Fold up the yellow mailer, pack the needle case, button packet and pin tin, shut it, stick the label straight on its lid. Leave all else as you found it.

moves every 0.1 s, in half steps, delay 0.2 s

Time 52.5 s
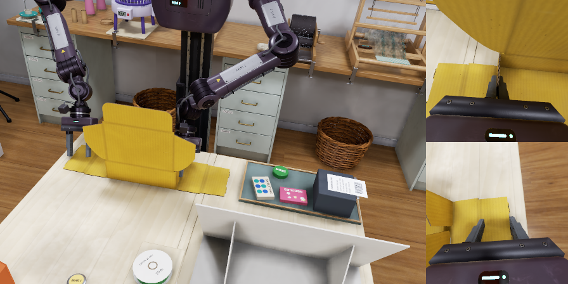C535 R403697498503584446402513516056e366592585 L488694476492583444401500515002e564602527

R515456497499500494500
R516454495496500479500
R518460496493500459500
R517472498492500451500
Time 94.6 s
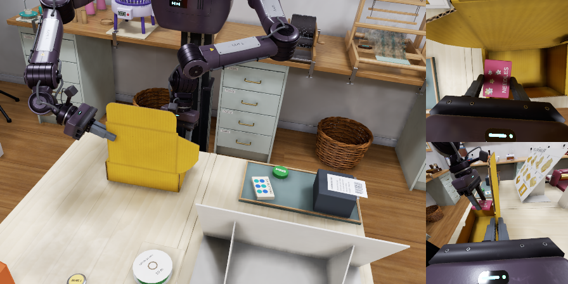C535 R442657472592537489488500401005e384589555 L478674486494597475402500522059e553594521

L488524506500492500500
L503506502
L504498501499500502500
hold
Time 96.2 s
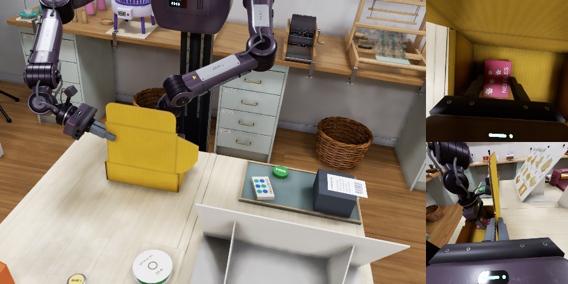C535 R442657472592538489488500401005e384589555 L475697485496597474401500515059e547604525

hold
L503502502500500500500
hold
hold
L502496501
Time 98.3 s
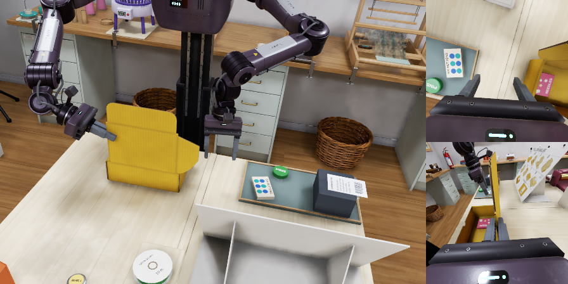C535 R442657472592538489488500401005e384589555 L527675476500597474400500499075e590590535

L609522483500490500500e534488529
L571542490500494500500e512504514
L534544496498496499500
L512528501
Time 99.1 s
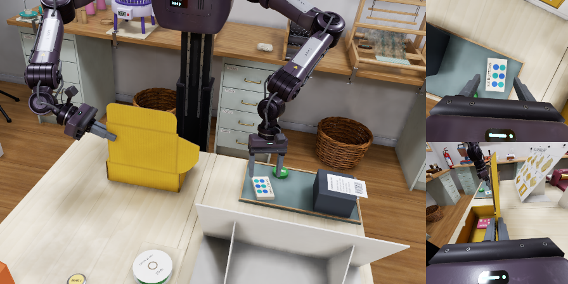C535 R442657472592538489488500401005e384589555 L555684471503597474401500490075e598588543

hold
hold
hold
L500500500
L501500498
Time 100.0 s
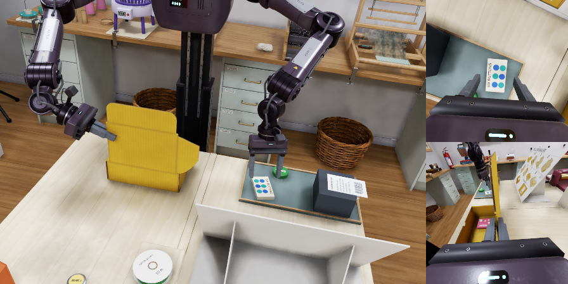C535 R442657472592538489488500401005e384589555 L555685471503597474401500490075e598589543

L500548503
L502540501
L500524503
L500508503
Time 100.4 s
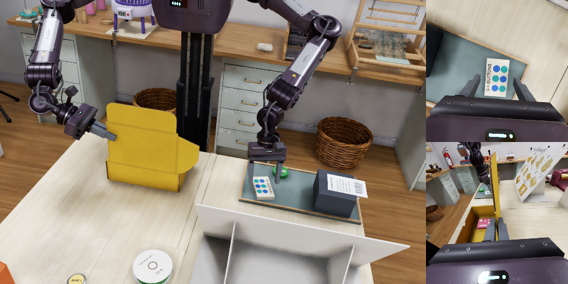C535 R442657472592538489488500401005e384589555 L556695471503597474401500490075e595593542

hold
hold
hold
L499498502500502500466
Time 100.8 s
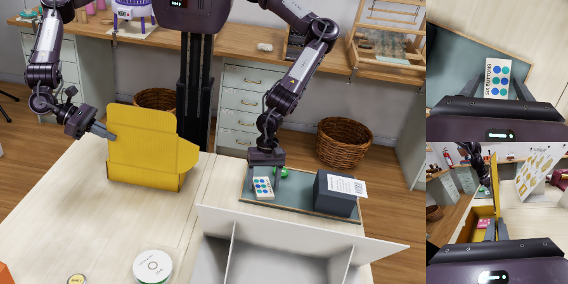C535 R442656472592538489488500401005e384589555 L556696471503597474401500490075e595593542

hold
L499498502500500500500
hold
hold
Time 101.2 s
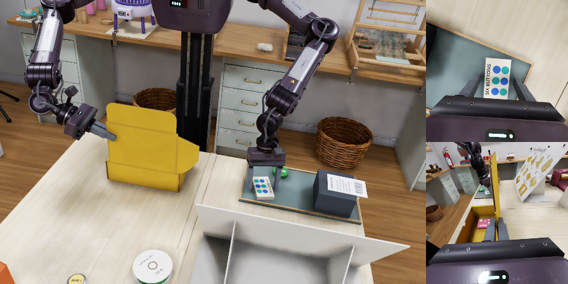C535 R442657472592538489488500401005e384589555 L556696471502597474400500490066e595593542

hold
hold
hold
L499480504
L499450504
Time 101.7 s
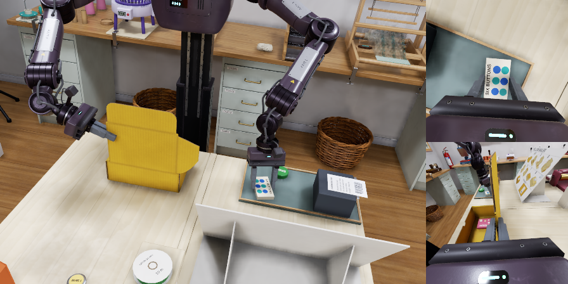C535 R442657472592538489488500401005e384589555 L556696471502597474400500490052e595593542

L496422502
L486406505
L457416510500504500500e493474482
L414446517500508500500
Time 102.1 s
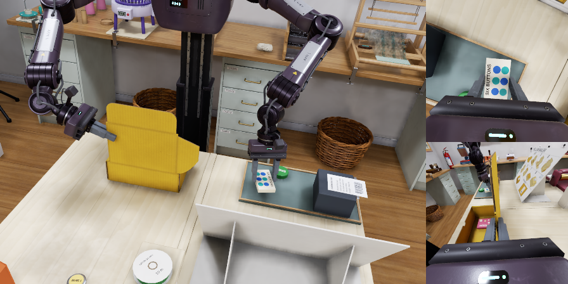C535 R442657472592538489488500401005e384589555 L555684471502597474400500490052e599588543

L383472521501510498500
L370490524501512498500
L366496525500512500500e425518447
L366498525500512500500e414518448
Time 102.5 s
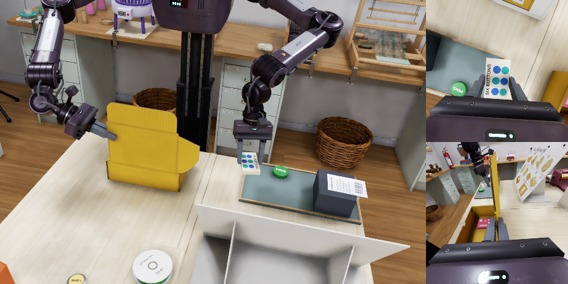C535 R442656472592538489488500401005e384589555 L535673474501597474400500497052e590589535

L369498525500512500500e407518453
L370498528499512502500e402516460
L368498527499512502500e395514466
L369498525500512500500e387510473
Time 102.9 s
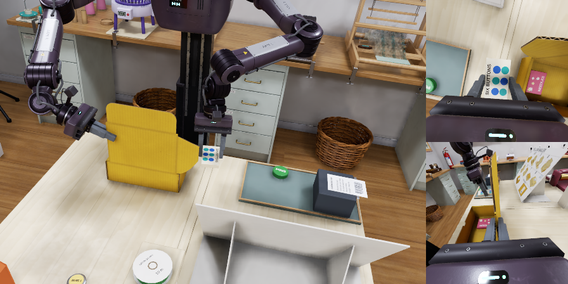C535 R442657472592538489488500401005e384589555 L505673479499597474400500506052e570593525

L390512521500510500500e401512484
L427538516500508500500e431520497
L464540510e462518503
L492518504
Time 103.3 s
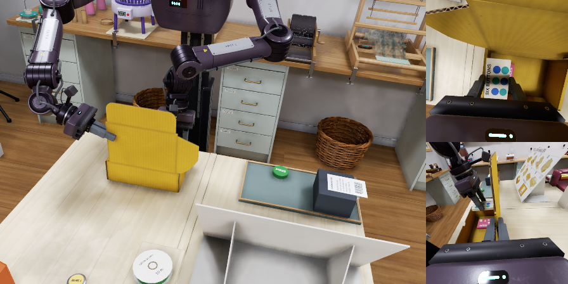C535 R442657472592537489488500401005e384589555 L478676484497597475401501514052e550596521

L503502502
hold
hold
hold
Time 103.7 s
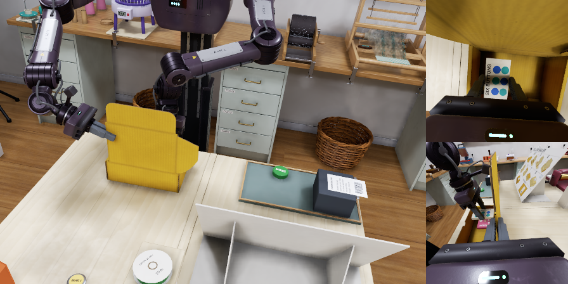C535 R442657472592538489488500401005e384589555 L476680484496597475401500515052e548597522

L503498502
hold
L506498502
hold
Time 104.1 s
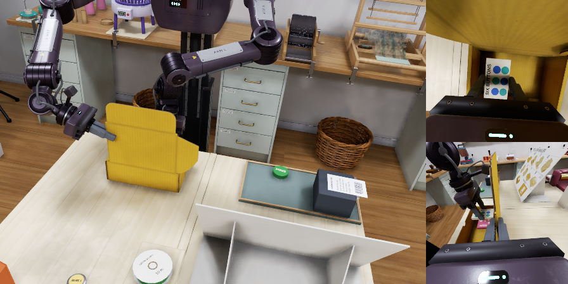C535 R442657472592537489488500401005e384589555 L476680484497597475401500515052e548597522

hold
hold
L500532503
L500562503
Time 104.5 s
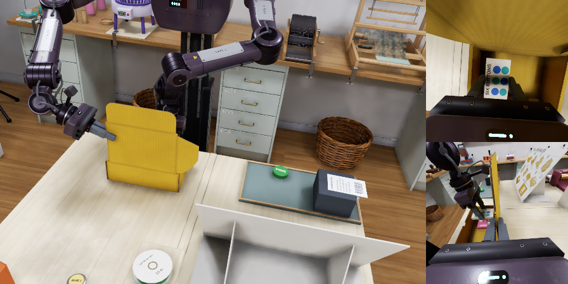C535 R442657472592538489488500401005e384589555 L476680484496597475401500515052e549597522

L500562503
L500544503
L503524502
L503510502
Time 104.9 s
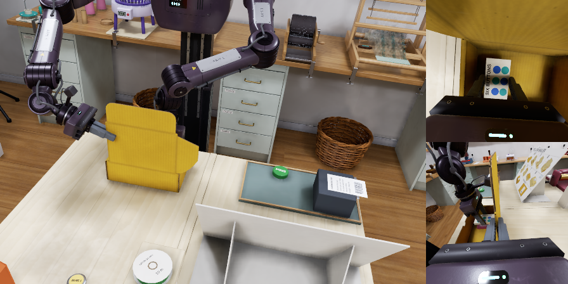C535 R442657472592537489488500401005e384589555 L475691484497597475401501515052e546602524

L503502502
hold
L503502502500500500500
hold
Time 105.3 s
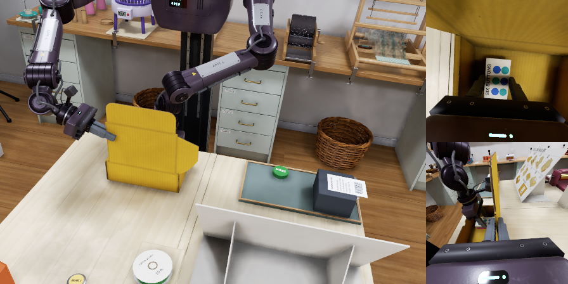C535 R442657472592538489488500401005e384589555 L475694484496597474401500515052e547603524

L503498502
hold
hold
hold
L502498501500500500522
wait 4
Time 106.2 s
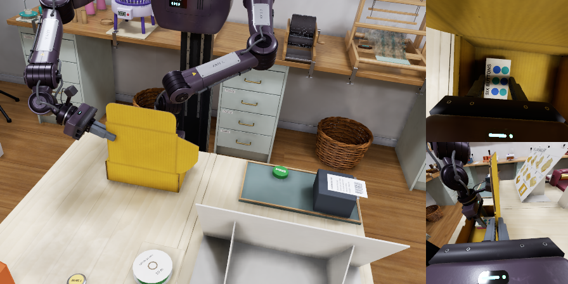C535 R442657472592538489488500401005e384589555 L475694484496597475401500515062e546603524

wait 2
L503496502
L503492502
L503466502
L505434504500502500500
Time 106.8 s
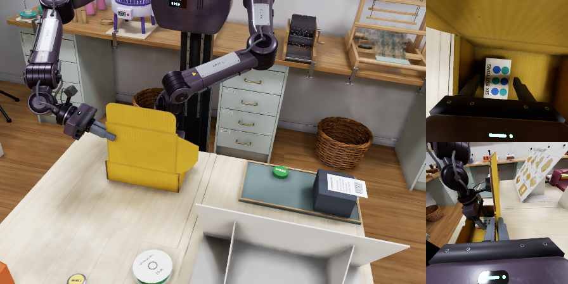C535 R442657472592538489488500401005e384589555 L475693484496597475401500515074e547602524

L526416502500510500500
L555412504500522500500
L591440507500536500500e600462504
L619478509500546500500e627468525
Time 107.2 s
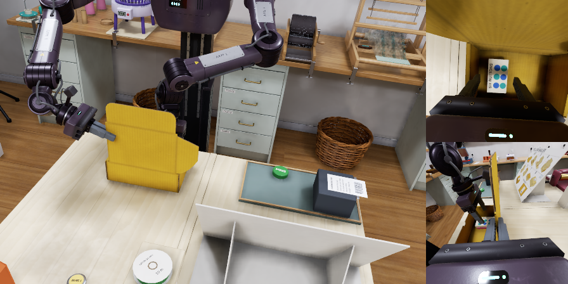C535 R442657472592537489488500401005e384589555 L481676485494597475403500524074e556596522

L632500509503552500500
L631504510503554500500
L630502512500554500500
L630502512500554500500
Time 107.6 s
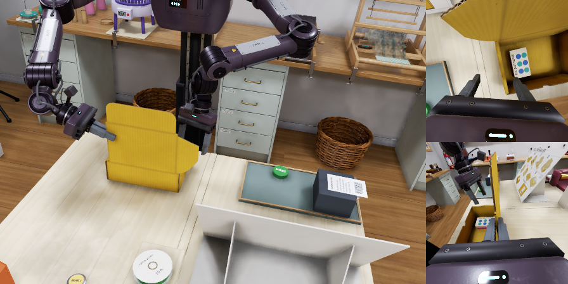C535 R442656472592538489488500401005e384589555 L504674486486597479416500554074e584590531

L630502512500554500500
L630502512500556500500e561462558
L631502510500554500500
L629502509500554500500
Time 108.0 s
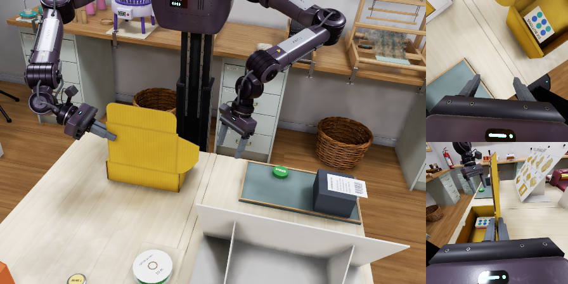C535 R442657472592538489488500401005e384589555 L533675488478597486445500583074e603582547

L630508512500554500500
L623512512500552500500
L589530509500538500500
L551550506498522499500
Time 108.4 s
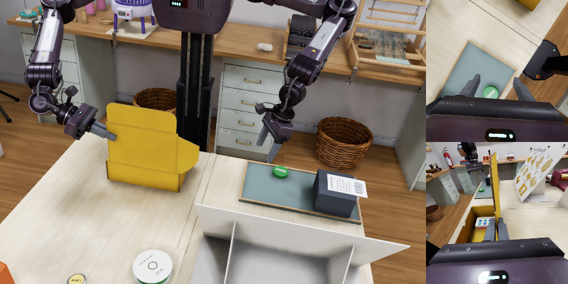C535 R442657472592538489488500401005e384589554 L563676490474596496483500599074e610578556

L522542504500510497500
L505516504
hold
L499498504
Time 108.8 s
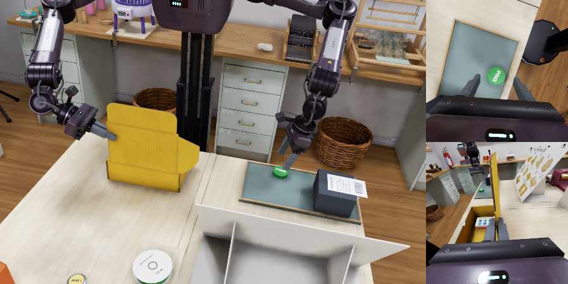C535 R443657472592538489488500401005e384589554 L573684491474597500498500600074e609580554

hold
hold
hold
hold
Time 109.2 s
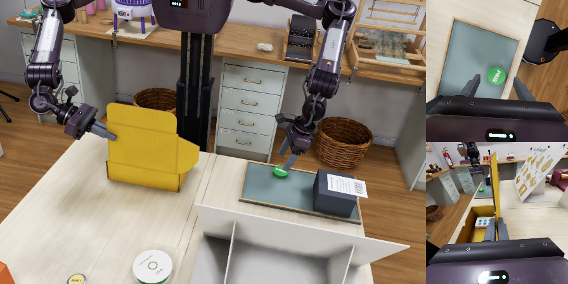C535 R442656472592538489488500401005e384589555 L573685491474597500498500600074e609580555

L496498502
hold
hold
L498498503
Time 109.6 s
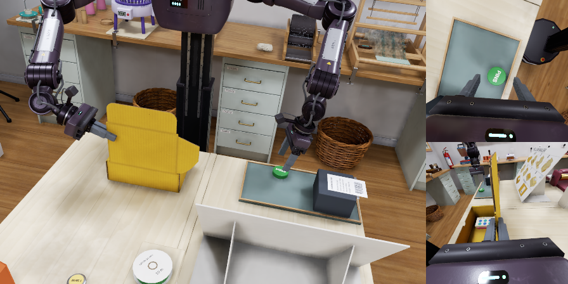C535 R442657472592538489488500401005e384589555 L573685491474597500498500600074e609580554

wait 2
L500522503
L503544502
L500548503
L499538502
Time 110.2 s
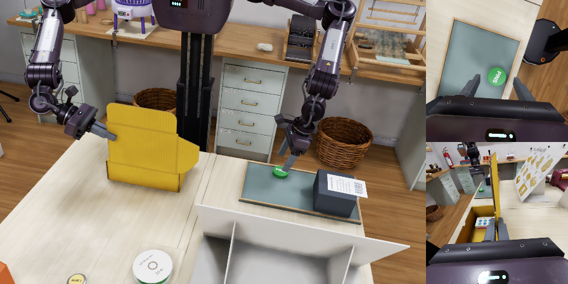C535 R442657472592538489488500401005e384589555 L573690491474597500498499600074e607582553

L499524502
L500508503
L499500504
hold
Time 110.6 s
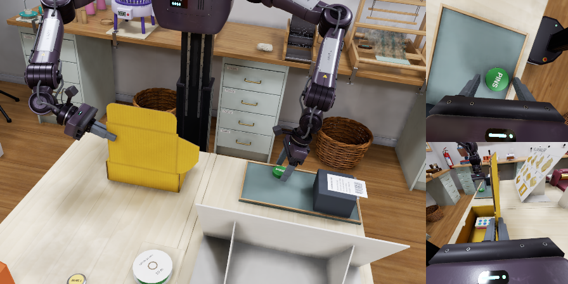C535 R442657472592538489488500401005e384589555 L573696491474597500498500600074e606585551

hold
hold
L499498502500500500466
hold
hold
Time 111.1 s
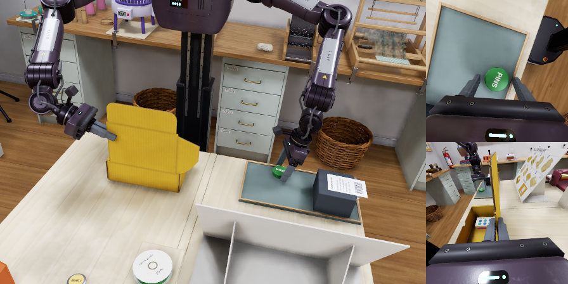C535 R442657472592538489488500401005e384589555 L573696491474597500498500600074e606585551

hold
hold
hold
L498480503
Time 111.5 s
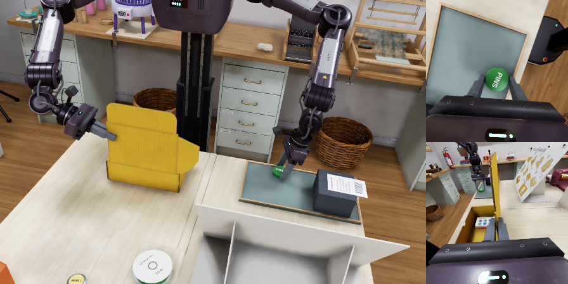C535 R442657472592538489488500401005e384589555 L573696491474597500498500600052e606585551

L498448503
L493420502
L483406502
L452416503e502476497
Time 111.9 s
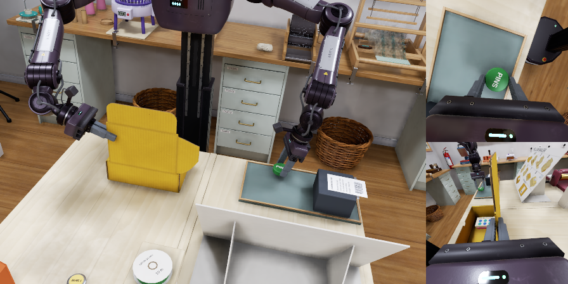C535 R442657472592538489488500401005e384589554 L573689491474597500498500600052e608581554

L410446501500498500500e489490479
L379474500e473506456
L363490500500498500500
L360496501
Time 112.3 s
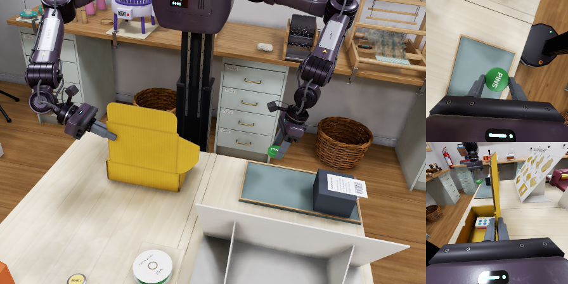C535 R443656472592538489488500401005e384589555 L559674491475597499497500600052e607578552

L364498503500496500500
L366498503
L364498503499498502500e423518433
L365498501499498502500
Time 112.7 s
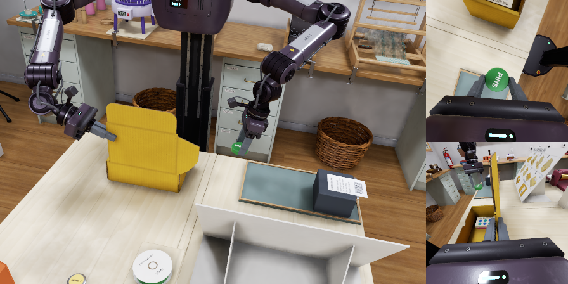C535 R442657472592538489488500401005e384589555 L528673490475597499494500600052e595583538

L366498500499496502500
L365498501500496500500
L365498501
L364498503500498500500
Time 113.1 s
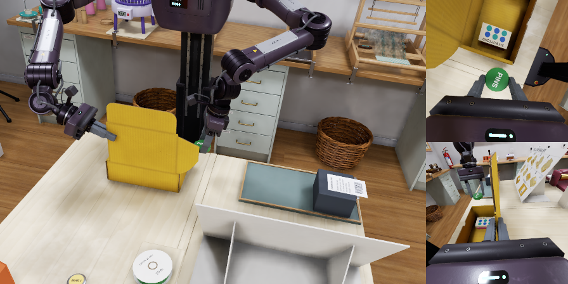C535 R442657472592538489488500401005e384589555 L498673490474597498492500600052e575588525

L366498503499496502500
L388510501e388506484
L425536502
L463538502499498502500
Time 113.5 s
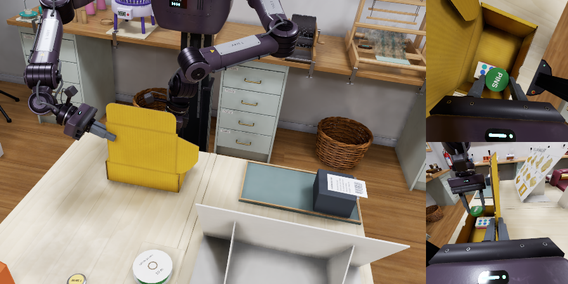C535 R442657472592537489488500401005e384589555 L468674490474597498490499600052e550590519

L492520501
L504502501
hold
hold
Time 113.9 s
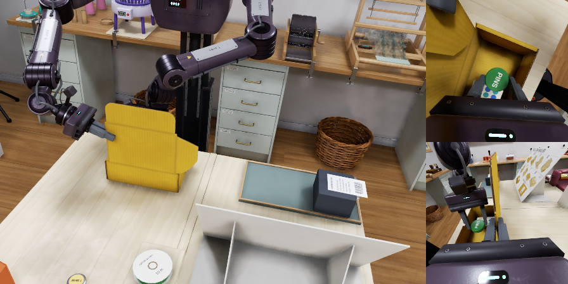C535 R442657472592537489488500401005e384589555 L460680490474597497489500599052e544593520

hold
hold
L506498502
hold
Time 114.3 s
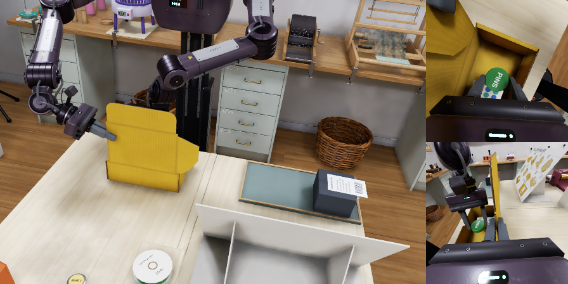C535 R442657472592537489488500401005e384589555 L460680490474597497489500599052e544593520

hold
hold
hold
L502524504
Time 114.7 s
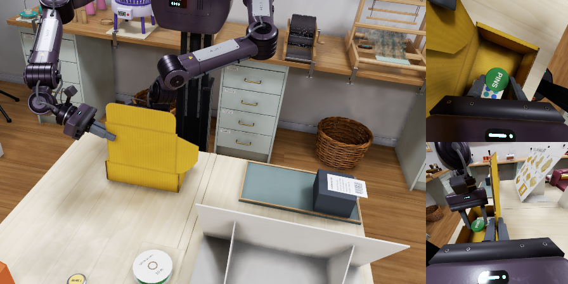C535 R442657472592538489488500401005e384589555 L460680490474597497489500599052e545593520

L501548506
L501560506
L502558504
L502546504500502500500
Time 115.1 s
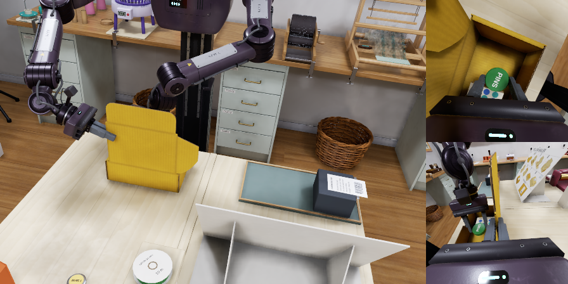C535 R442657472592537489488500401005e384589555 L460691490474597498489500599052e542597521

L503530502
L503516502
L505508504
hold
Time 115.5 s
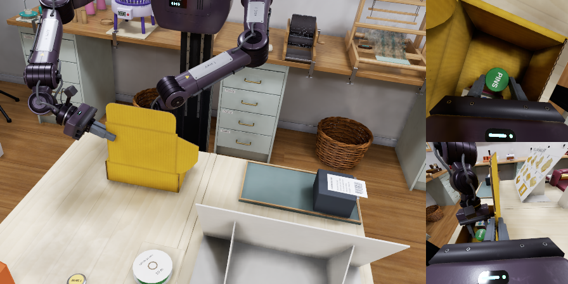C535 R442657472592537489488500401005e384589555 L460697491474597498490499600052e540600523

hold
L503498502500500500500
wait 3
L503498502500500500518
hold
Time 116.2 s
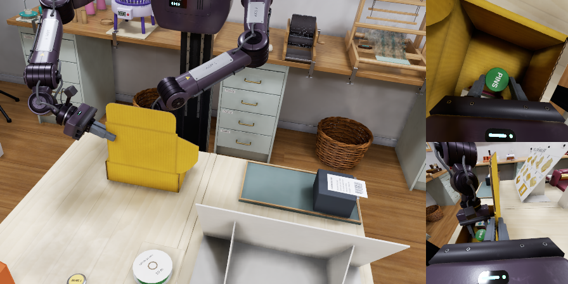C535 R442657472592537489488500401005e384589555 L460697491474596498490499600052e540601523

hold
hold
hold
hold
hold
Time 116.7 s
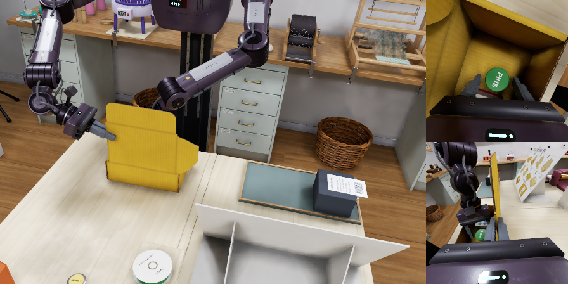C535 R442657472592538489488500401005e384589555 L460697490474597498490499600070e540600523

L503496502
L503482502498500499500
L503450502
L504420501
R505502504 L511398499
R503506502 L526394495494504501500
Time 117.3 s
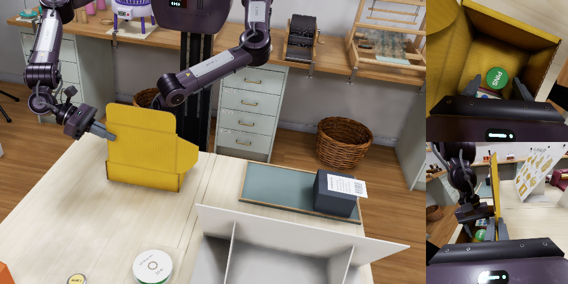C535 R442657472592537489488500401005e384589555 L460690490474597497490500600070e543597521

R502508504 L557406486487512500500
R505508504 L581422477484518501500e581452497
L593432471482520501500
L596438471480520500500
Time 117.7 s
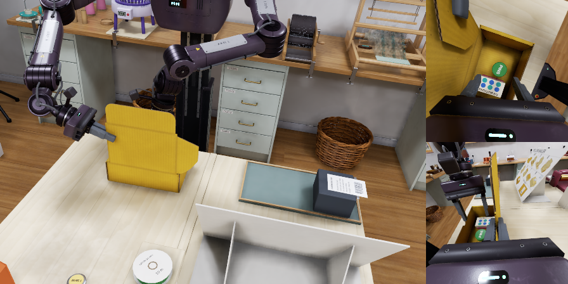C535 R442657472592536489488499401005e385590554 L469668488474596492496507600070e558586519

L596438468479520501500
L589436460479518501500
L578436444479512501500
L558440426480506502500
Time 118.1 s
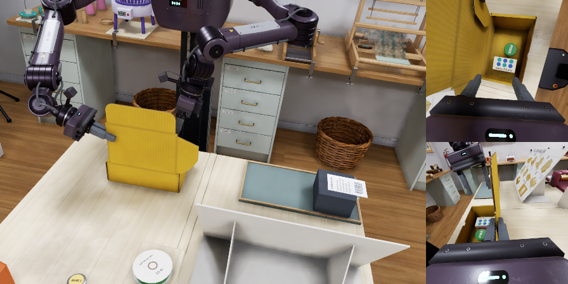C535 R442657472593536489488499401005e385590554 L489654481471594481511523597070e579579525

L535452406483502502500
L512474396489500501500e468484480
L495496392e442486467
L487524412e432506467
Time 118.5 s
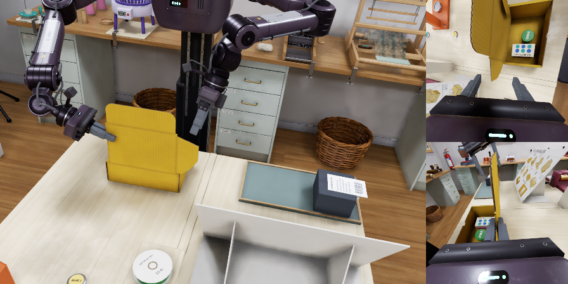C535 R442657472592536489488499401005e385590554 L500642463469590469515536592070e581574526

L490554454e453524482
R504508505 L499566502503500500500
L504548541510502503500
L499524560518502506500
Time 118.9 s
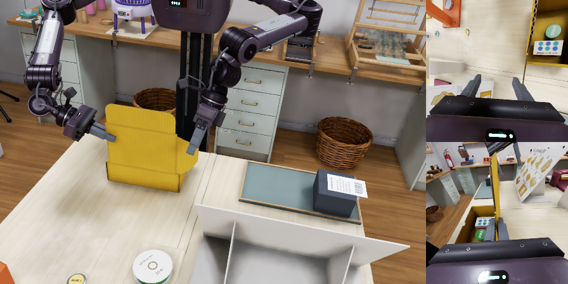C535 R442657472593536489488500401005e385590554 L498652448469590470515536592070e572577522

L491520564528504509500
L479520557533504513500
L467518545535504517500
L461514538536504523500
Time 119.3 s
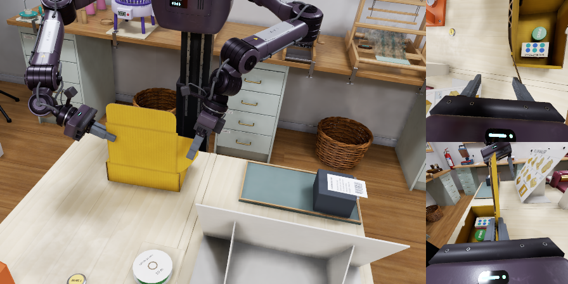C535 R442657472593536489489499401005e385590554 L496656460462592487515520597070e573580523

L457508535531502529500
L457502530521502534500
L457498520514502541500
L464498510507500536500
